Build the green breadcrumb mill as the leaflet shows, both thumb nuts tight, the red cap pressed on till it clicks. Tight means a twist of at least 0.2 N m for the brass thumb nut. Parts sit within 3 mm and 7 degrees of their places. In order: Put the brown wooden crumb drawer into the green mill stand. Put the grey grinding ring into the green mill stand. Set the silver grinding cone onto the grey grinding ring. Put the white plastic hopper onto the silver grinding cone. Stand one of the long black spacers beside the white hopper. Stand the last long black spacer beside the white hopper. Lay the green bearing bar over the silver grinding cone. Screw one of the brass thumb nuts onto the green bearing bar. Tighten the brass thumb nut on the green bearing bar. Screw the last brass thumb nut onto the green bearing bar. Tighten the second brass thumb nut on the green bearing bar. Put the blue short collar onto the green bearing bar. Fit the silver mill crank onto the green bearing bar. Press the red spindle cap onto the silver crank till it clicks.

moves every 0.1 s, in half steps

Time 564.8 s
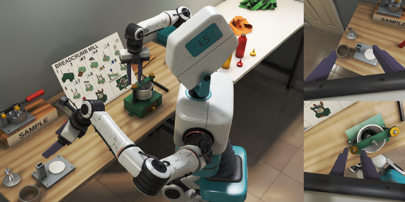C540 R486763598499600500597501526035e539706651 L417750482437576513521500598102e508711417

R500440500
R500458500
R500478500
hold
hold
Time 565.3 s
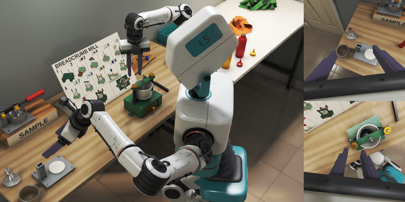C540 R486753598499600500597501526035e540702649 L417750482437576513521500598102e508711417

hold
B499500497
B497500487
B493500473
L501498503 B489500459
R504500502 L501498503 B486501448
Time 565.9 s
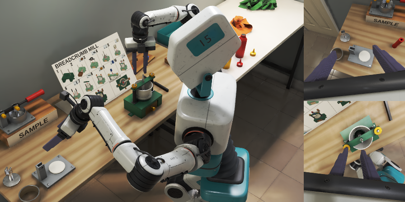C540 R495753604499600500598501519035e552702650 L417750494438576518528500596102e502711421

L501500503 B484501440
R500500500500502500500 B483501433
B482501429
R502500501 B481501429
L500500500 B482501431
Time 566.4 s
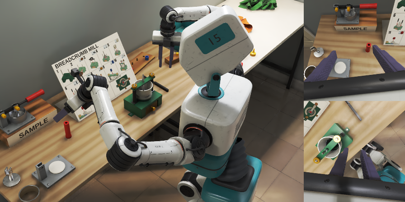C540 R526753618499600500600501492035e593702648 L422750532445576533552500586102e485710440

R500498500 B483501436
B485501444
R498500499 B488501455
B492501467
L499500497 B495500481
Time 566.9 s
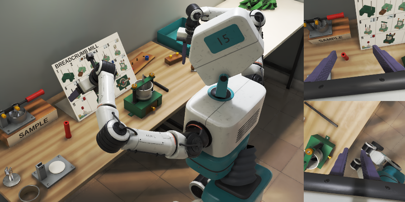C540 R551753622499600500596501472035e623702639 L432750559452576544568500574102e476710456

R498500499 B498500493
R498500499500498500500 L499500497
hold
hold
hold
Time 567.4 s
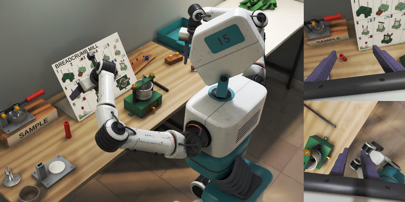C540 R552753623499600500596501472035e625702638 L433750560453576544569500573102e476711457

hold
R486512525506492501500
R474526552514482503500
R461536575519474506500
R453542590523468508500
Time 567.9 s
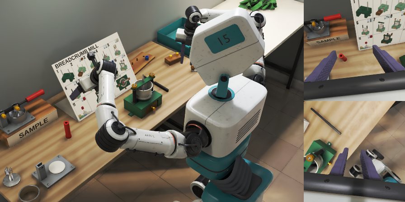C540 R547758633496600509599505484035e623705640 L433750560453576544569500573102e476711457

R449546597526466507500
R448548599526464507500e490524515
R447546601526464510500e495524513
R447546601526464510500e496528516
R448546599527464508500
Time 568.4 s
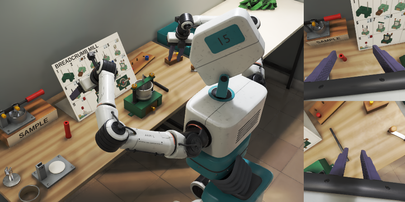C540 R533771660483594528597511520035e619712644 L433750560453576544569500573102e476711457

R445546600527466508500
R443544599526466510500
R444544597526464510500
R447544596526464510500e493534512
R445544595528464511500
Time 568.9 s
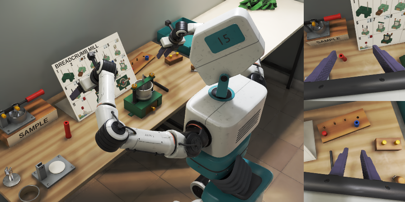C540 R518784687465584541584509554035e616722649 L433750560453576544569500573102e476711457

R444542593526464510500
R449540588525468509500
R460530569521474507500
R472520546515482506500
R485508524509492505500
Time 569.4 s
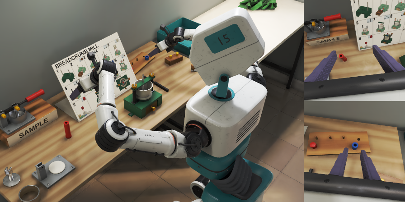C540 R506794707449573545566500575035e610732651 L433750560453576544569500573102e476711457

R495500509
hold
hold
hold
hold
R484518512500498500500
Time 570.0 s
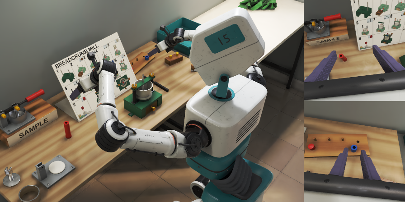C540 R506794708447572546565500576035e610733651 L433750560453576544569500573102e476711457

R470536522
R468544526
R471538523
R479530518
R483522514
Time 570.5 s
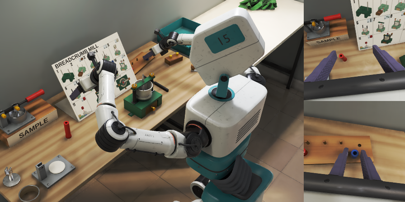C540 R498804714447572545565500576035e599740650 L433750560453576544569500573102e476711457

R491512509
hold
hold
R501500498500500500474
hold
hold
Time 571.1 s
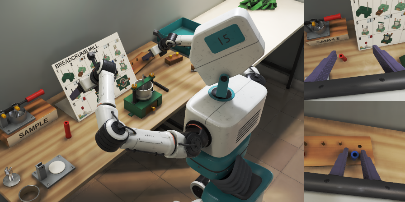C540 R497805715447572545565500576035e597741650 L433750560453576544569500573102e476711457

hold
hold
hold
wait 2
R498472495
R499444481e513460498
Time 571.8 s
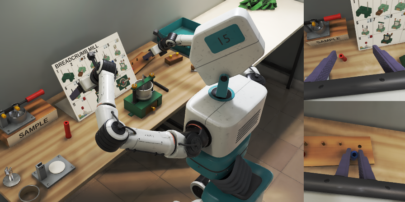C540 R497803715447572545565500576020e598740650 L433750560453576544569500573102e476711457

R500438443e526446498
R500448404
R500452388
R501452386
R499452385
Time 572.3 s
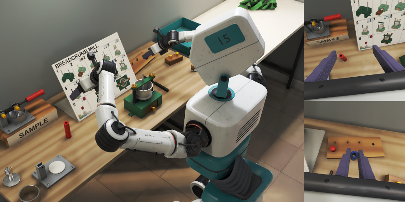C540 R497787691447571546565500576020e606726649 L433750560453576544569500573102e476711457

R499452385e505458487
R499452385e498456483
R499452385e490458481
R497452384e484458480
R497452384e478454474
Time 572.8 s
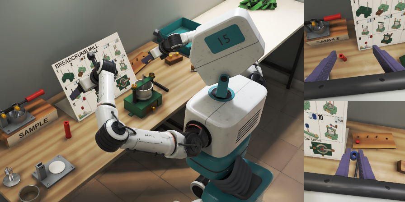C540 R496774659447571545565500576020e605714644 L433750560453576544569500573102e476711457

R499452385
R497452384
R496452386
R498452387
R499452390e466452449
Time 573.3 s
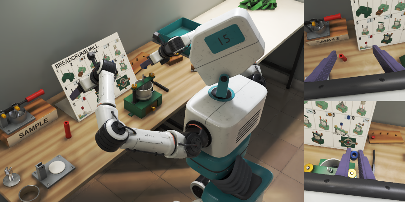C540 R496760627447572545565500576020e596702635 L433750560453576544569500573102e476711457

R500458397e469454449
R498482428
R500506463
R498512487
hold
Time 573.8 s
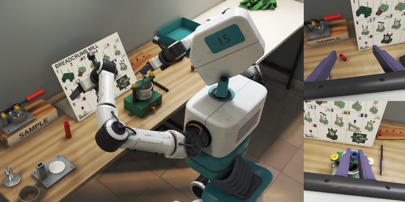C540 R496756611447572545565500576020e590696626 L433750560453576544569500573102e476711457

R500500500
hold
hold
R496502503
R493504505
R492506507500498500500
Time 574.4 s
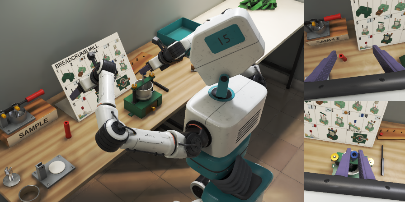C540 R495757611447572545565500576020e589696626 L433750560453576544569500573102e476711457

R494506506
R498510504
R500512500
R501512498
R501510498
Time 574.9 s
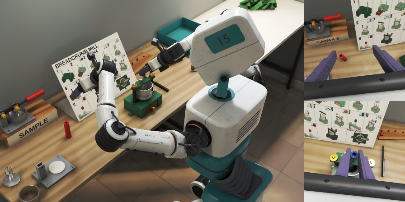C540 R495759612447572545564500577020e589697627 L433750560453576544569500573102e476711457

R500510500
R500512500
R500512500
R500512500
R500512500
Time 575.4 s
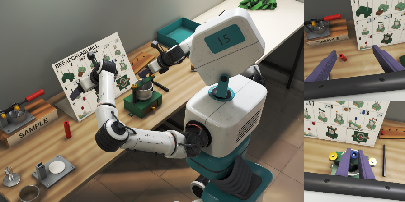C540 R494762612447572545564500577020e588698628 L433750560453576544569500573102e476711457

R500510500
R500510500
R500512500
R500512500
R500512500
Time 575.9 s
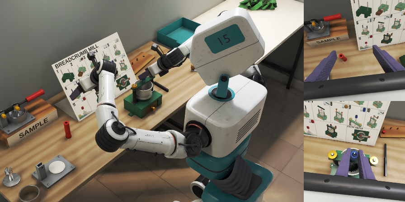C540 R494765612447572545564500577020e587700628 L433750560453576544569500573102e476711457

R500510500
R500510500
R500510500
R500512500
R502510501
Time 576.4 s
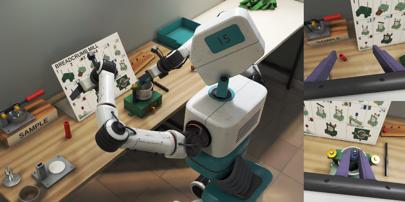C540 R494768612447572545564500577020e586701629 L433750560453576544569500573102e476711457

hold
R500502500500500500510
hold
hold
hold
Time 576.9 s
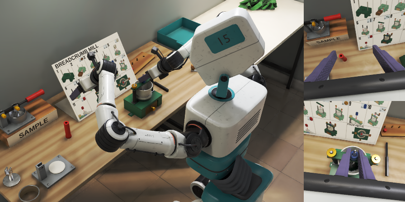C540 R494769612446572545564500577028e586701629 L433750560453576544569500573102e476711457

hold
hold
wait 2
R500468500e511484492
R504438502e525474491
R517418514502490496500
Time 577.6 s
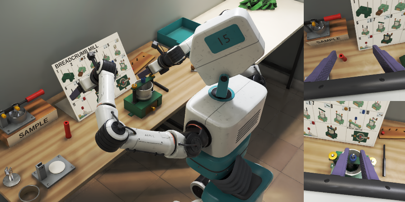C540 R495760612446572544563499578030e588698628 L433750560453576544569500573102e476711457

R534418530503478490500
R554460548505464482500
R572508560507454479503
R580538567508450477500
R581546568510448478500e606570547
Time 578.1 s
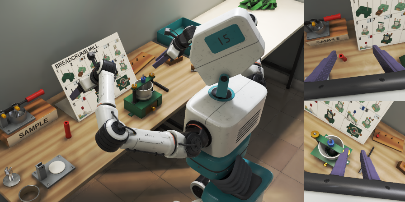C540 R513757627445579527527486595033e614706641 L433750560453576545569500573102e476711457

R580548567510448478500e601568533
R582548566509448475500e589568521
R584550567509448475500e577564510
R583548569509448475500e566556504
R585546570509448475500e553548499
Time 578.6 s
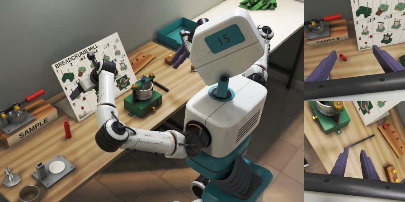C540 R536770646455589508474478594033e639725646 L433750560453576545569500573102e476711457

R585548570509448475503e543538496
R585548570511448476500
R585546570511446476500
R587546571509448475500
R587546573509448475500
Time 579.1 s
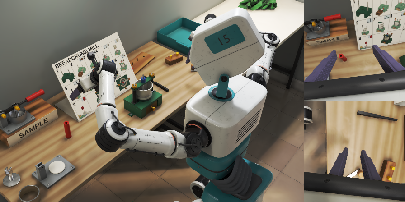C540 R560784666474596497428482567036e648734645 L433750560453576545569500573102e476711457

R587546573511448476500
R586546572511448476500
R585544574511448476500e500500500
R580540571511452476500
R564530558510462482500
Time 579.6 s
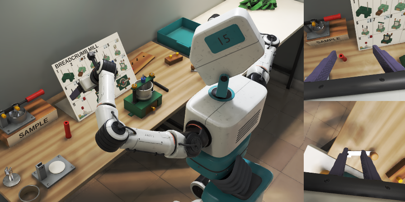C540 R583796685495600497403496525036e649737645 L433750560453576544569500573102e476711457

R544522540507472488500
R522510521505486491500
hold
hold
R500500500
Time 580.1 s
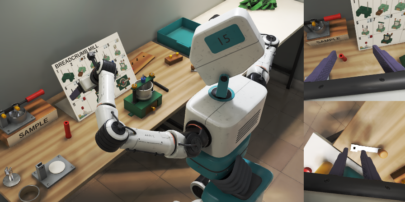C540 R588798689500600500401500516036e649738645 L433750560453576544569500573102e476711457

R500504500
R500518500500498500500
R499534497
R499540497
R500538500502500501500
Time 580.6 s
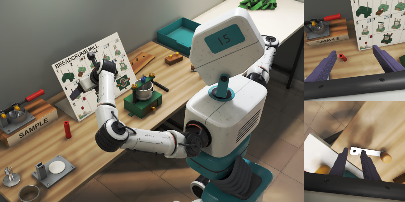C540 R588805688500600500401500515036e649739646 L433750560453576544569500573102e476711457

R500530500
R500522500
R500512500
hold
hold
R500500500500500500474
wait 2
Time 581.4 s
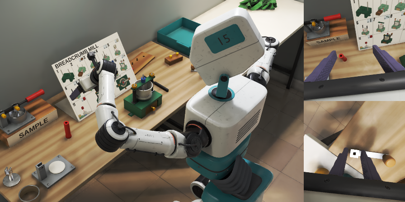C540 R588809688500600500401500515036e650740645 L433750560453576544569500573102e476711457

hold
hold
hold
hold
hold
R496472498
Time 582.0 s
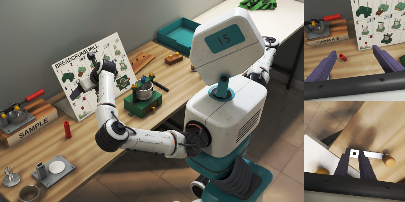C540 R588809688500600500401500516024e650740645 L433750560453576544569500573102e476711457

R490444492500506500500
R465436469500524500500
R439444446500540500500e470470509
R423450437500548500500e460464510
R419456432499552502500e453466511
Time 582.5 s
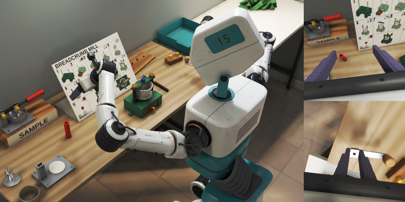C540 R573793676500600501411500546024e644734647 L433750560453576544569500573102e476711457

R420460431497554501500e447466510
R420460431497556501500e441466508
R417458431499556502500e438462505
R418458430501554503500e434460500
R418458430501554503500e430458494
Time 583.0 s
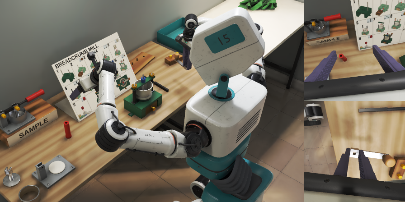C540 R551782657501600501446500584024e627724649 L433750560453576544569500573102e476711457

R417460431499554502500e424456488
R417460431499554502500
R418460430499554502500
R420458431500556500500
R419458432502556501500
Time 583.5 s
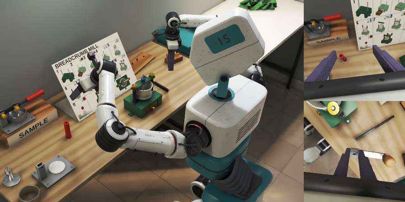C540 R528770638501600500496500600024e604712643 L433750560453576544569500573102e476711457

R417460431501554503500e420460454
R419460432501554503500
R419458432502554501500
R420460431500552500500
R420462433501552503500
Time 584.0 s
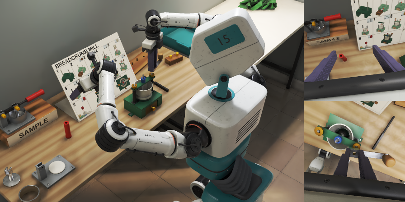C540 R505759618501600500547500589024e580703627 L433750560453576544569500573102e476711457

R428466440501548503500
R451488460502532501500
R477510480500516500500
R491512495
hold
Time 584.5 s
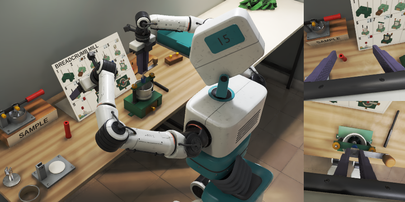C540 R496758611501600500564500577024e569703617 L433750560453576544569500573102e476711457

hold
R500500500
hold
R503502499
R505506498502502501500
R503508499
R502508501
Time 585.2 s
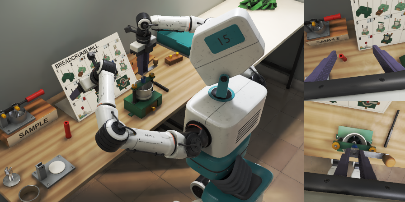C540 R496759610500600501565500576024e570703618 L433750560453576544569500573102e476711457

R500510500
R500512500
R500512500
R500510500
R501510498
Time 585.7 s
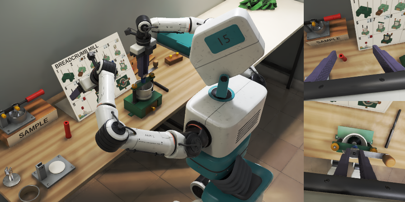C540 R496762610500600500565500576024e570704619 L433750560453576544569500573102e476711457

R500510500
R500510500
R500510500
R502508501
R502504501
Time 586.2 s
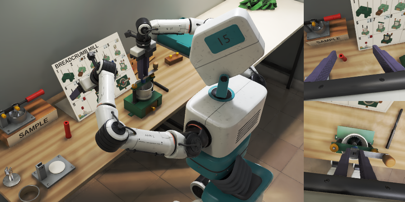C540 R496765610500600500565500576024e570705620 L433750560453576544569500573102e476711457

R500502500500500500510
R500500500500500500508
hold
hold
hold
